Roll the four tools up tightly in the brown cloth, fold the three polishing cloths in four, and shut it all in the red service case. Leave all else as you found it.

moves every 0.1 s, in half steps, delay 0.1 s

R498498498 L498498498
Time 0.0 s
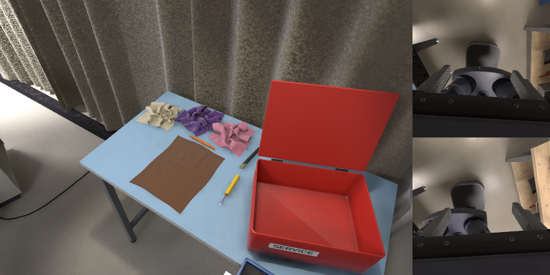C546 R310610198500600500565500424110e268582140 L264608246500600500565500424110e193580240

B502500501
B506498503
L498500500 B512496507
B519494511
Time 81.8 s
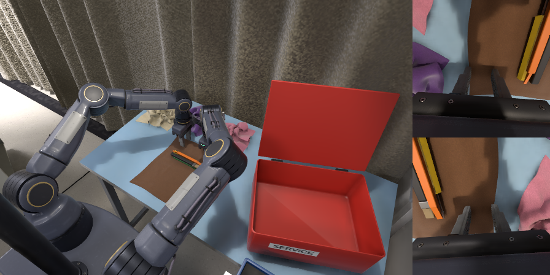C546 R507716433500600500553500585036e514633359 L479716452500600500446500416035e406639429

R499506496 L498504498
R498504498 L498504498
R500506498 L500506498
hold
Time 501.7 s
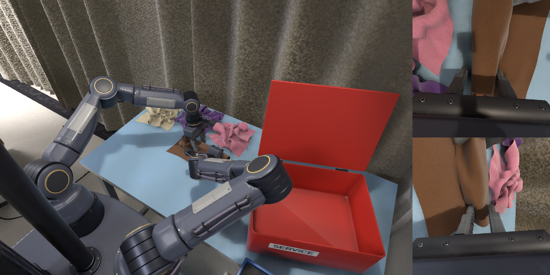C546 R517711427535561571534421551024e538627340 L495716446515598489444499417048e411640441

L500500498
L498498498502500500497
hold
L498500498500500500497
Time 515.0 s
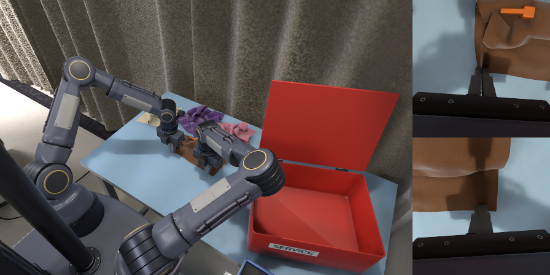C546 R504716412500600500583500445005e536628346 L466717440500600501583500444002e400616433

hold
R498502502
R498506502
R498506502
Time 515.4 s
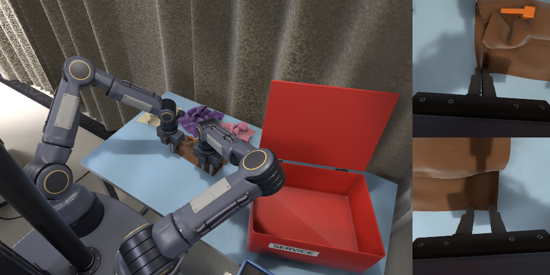C546 R504716412499600500583501445026e536629347 L466717440500600501583500444002e400616433

R500504500
R500502498
hold
hold
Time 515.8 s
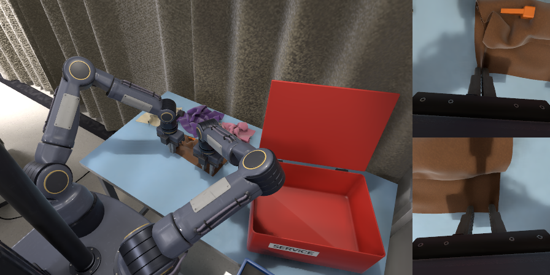C546 R504717413499600500583501445026e536629347 L466717440500600501583500444002e400616433

hold
R498500500
R498502500
R500506498
R500506498
R500508498
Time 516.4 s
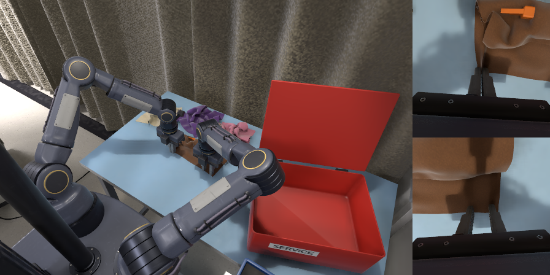C546 R504717413500600500583501445026e536629347 L466717440500600501583500444002e400616433

L498502498
R500506498
hold
R500506498500500500496
hold
R500504498
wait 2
R498506498
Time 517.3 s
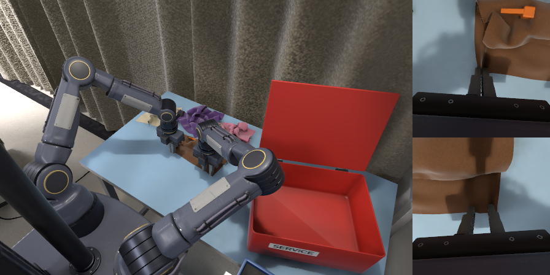C546 R504717413500600500583500445022e536629347 L466717440500600501583500444002e400616433

R498506498500500500496
hold
hold
hold
R500504498500500500496
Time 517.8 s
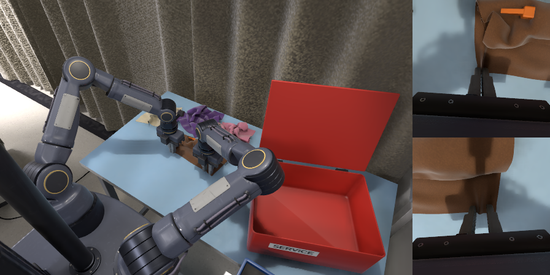C546 R504717413500600500583500445018e536629347 L466717440500600501583500444002e400616433

R498506498
hold
hold
R500506498500500500497
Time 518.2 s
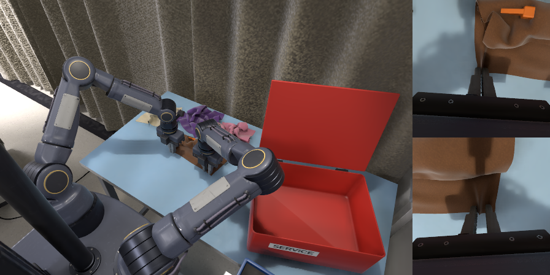C546 R504717413500600500583500445014e536629347 L466717440500600501583500444002e400616433

hold
R500504498498500500497
hold
R499506496
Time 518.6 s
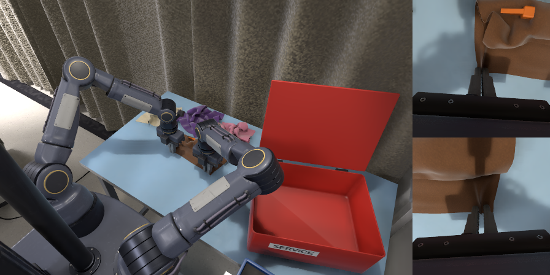C546 R504717413500600500583500445008e535629348 L466717440500600501583500444002e400616433

hold
R498506498500502500497
hold
R499506496500500500504
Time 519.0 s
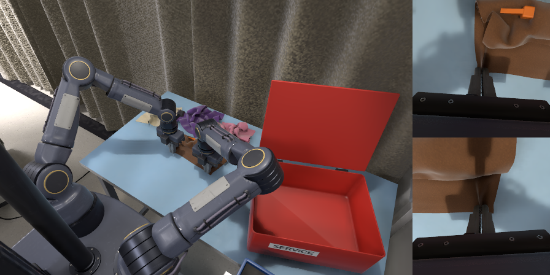C546 R503717413500600500583500444002e535629348 L466717440500600501583500444002e400616433

hold
R499506496500500500497
hold
hold
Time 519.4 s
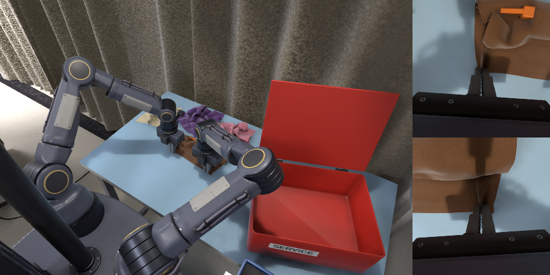C546 R503717413500600501583500445002e535629348 L466717440500600501583500444002e400616433

hold
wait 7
R499504494 L495500497
R499502492 L493498493
R496498487 L490496490
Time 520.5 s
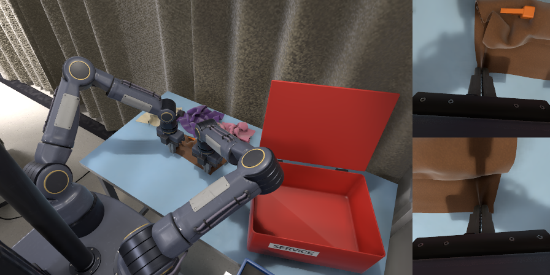C546 R503717413500600501583500445002e535629348 L466717439500600500583500444002e400615433

R490496477498500500500 L487494482
R485496470 L481494475498500502500
R479496463 L476496468
R475498460 L471498462
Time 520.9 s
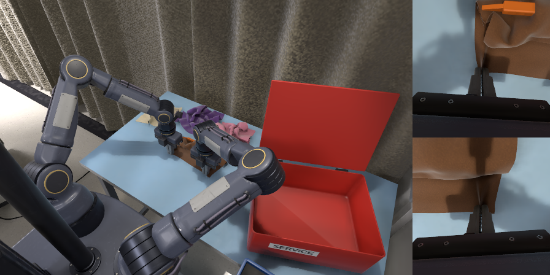C546 R501716409499600500583500445002e535626345 L463716435500600500583500444002e398613432

R472498456 L468498459
R472500454e502490486 L468498459
R472500454e502490486 L468498457
R472500454e500490486 L468498457
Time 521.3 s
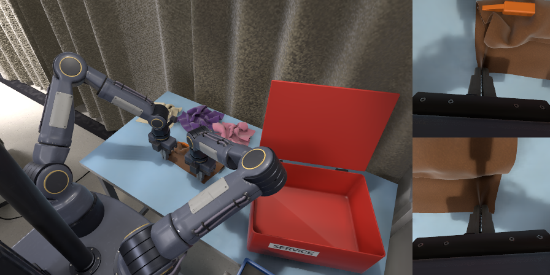C546 R495716401499600500583500445002e535623342 L457716427500600500583500444002e395608429

R477500459 L471500462
R480498465 L476500470
R485498474 L482498477
R491500481 L487498486
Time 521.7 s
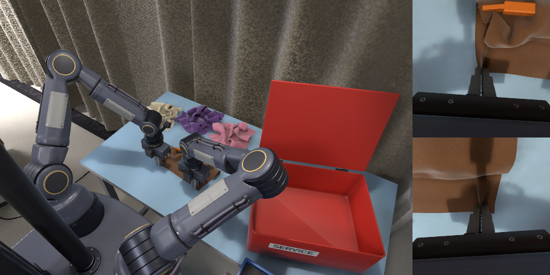C546 R491716394499600500583501445002e535621340 L453716421500600499583500444002e394606427

L493500493
hold
hold
L498498498502500500518
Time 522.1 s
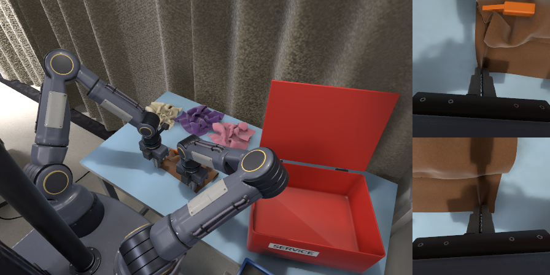C546 R490716392499600500583501445002e534620340 L452716419500600499583500444002e394605426

hold
L496492501
L496486501
L496478501
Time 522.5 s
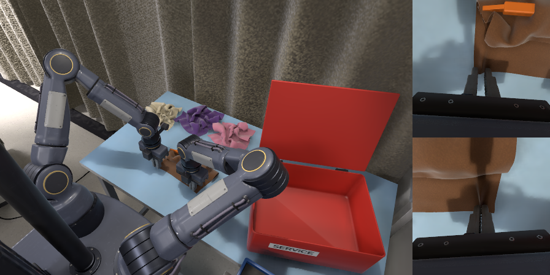C546 R490716392500600500583500445002e534620340 L451715419500600500583500444020e393604425

L496470503502500500492
L498468513e479494498
L503468526
L508474547
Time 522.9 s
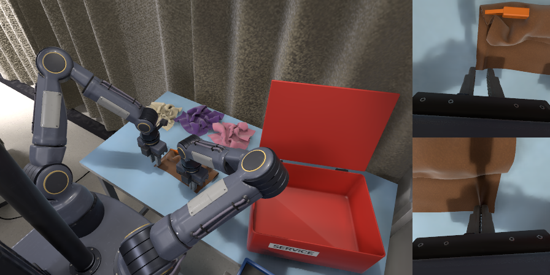C546 R490716392500600500583500445002e534620340 L451709421500600501583501444020e389603424

L513478563
L518488568500500500496
L522496565
L526506558500500500497
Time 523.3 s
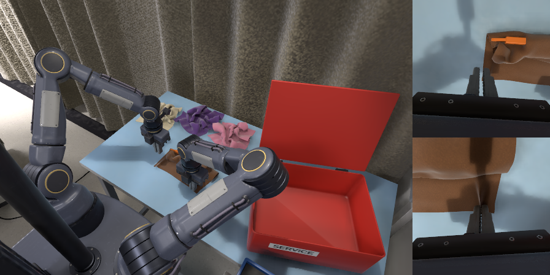C546 R490716392500600500583500445002e534620340 L454706433500600500583500444005e389606427

L529516550
L526522534
L518524519
L509524507
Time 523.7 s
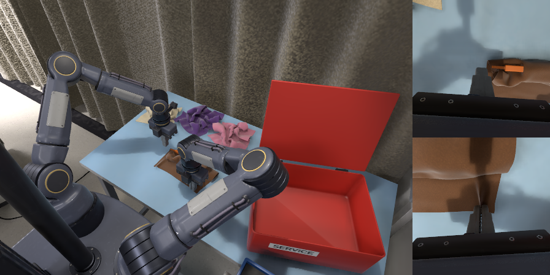C546 R490716392500600500583500445002e534620340 L459709442499600500583500444000e393610430

L504522499
L502518498
L502512498
hold
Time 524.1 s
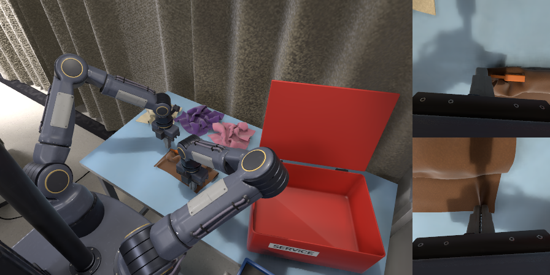C546 R490716392500600500583500445002e534620340 L461714443500600500583500444000e395613432

hold
hold
L499498496
L501498496
L505498495
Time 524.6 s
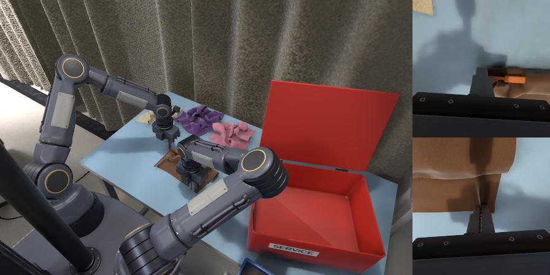C546 R490716392500600500583500445002e534620340 L461714443500600500583500444000e396613432

L507498493e503508506
L509498492
L509498492500498498500
L511496492
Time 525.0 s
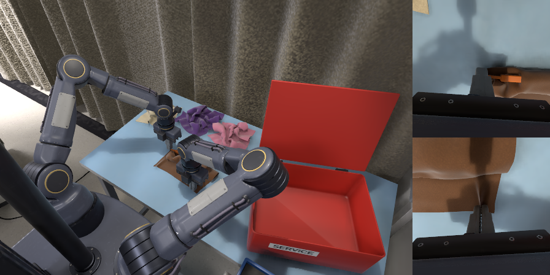C546 R490716392500600500583500445002e534620340 L463714442500600500583500445000e397614433

L508496490
L509496492
L509496492
L509496492
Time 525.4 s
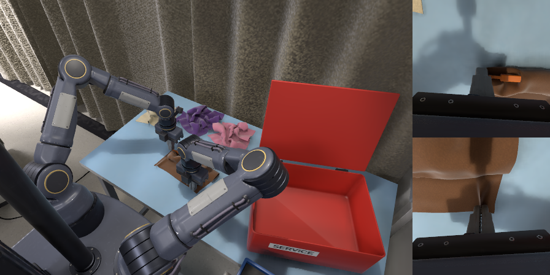C546 R490716392500600500583500445002e534620340 L465713440500600500584500445000e398614432

L509496492
L509496492
L509496492
L509496492
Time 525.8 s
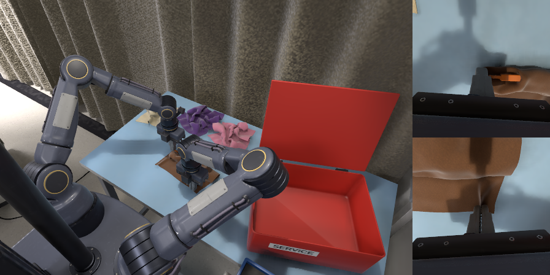C546 R490716392500600500583500445002e534620340 L467713439500600500583500445000e400614432

L509498492
L509498492
L507498493
hold
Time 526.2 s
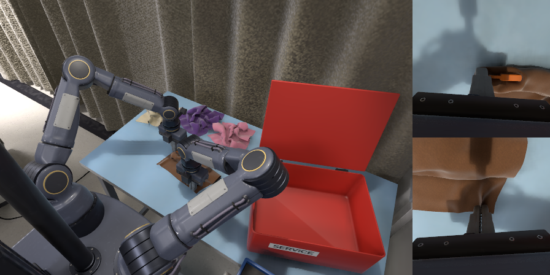C546 R490716392500600500583500445002e534620340 L469713438501600500583500445000e401614432

hold
hold
L498496500
L496490501500502500500
L496480501
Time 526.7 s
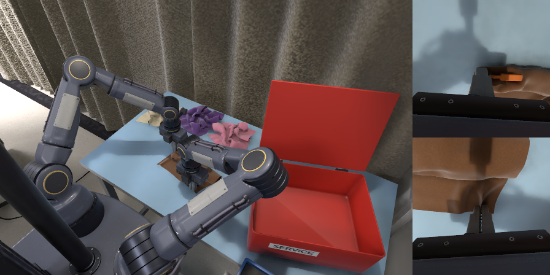C546 R490716392500600500583500445002e534620340 L469712438500600500583500445000e401614431

L494476501500504500506
L496476501500510500500
L498482498500516500507
L501488496500526500500
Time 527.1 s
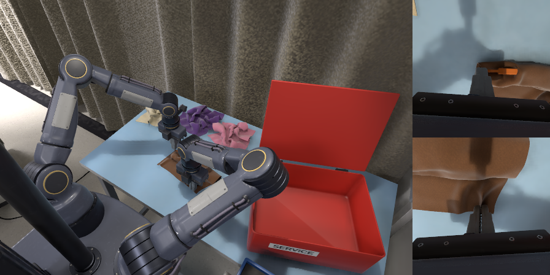C546 R490716392500600500583500445002e534620340 L469708438500600500581500442000e400612431

L505494495500532500508
L507498493500536500500
L505500493500536502503
L505500493500538502500
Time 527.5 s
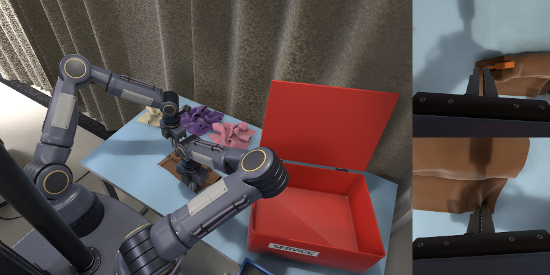C546 R490716392500600500583500445002e534620340 L470707437500600500565500424008e400613432

L505498493500538500500e500516512
L505498495500536498500
L505498495500536500504
L507498493500536500500
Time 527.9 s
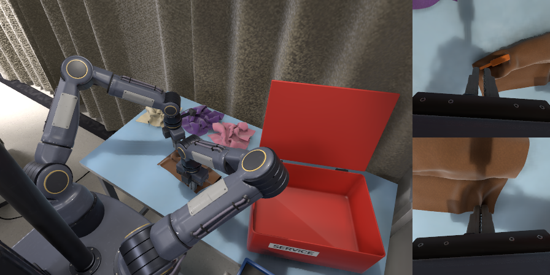C546 R490716392500600500583500445002e534620340 L471707436500600500543500410012e400616433

L507498493500538500500
L505498493500538500500
L505498493500538500504
L505500493500538500500
